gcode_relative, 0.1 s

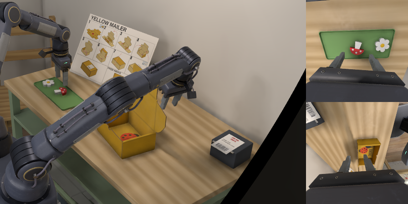R 596 -220 244, 3 34 -94, -100 10 0, 40. L 512 417 74, 0 0 -100, 13 99 0, 77. Base. Camera -441 -1342 1161, 56 65 -51, 78 -62 7

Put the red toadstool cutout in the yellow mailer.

T2 G91 G1 X-0.1 Y-0.4 Z-17.7
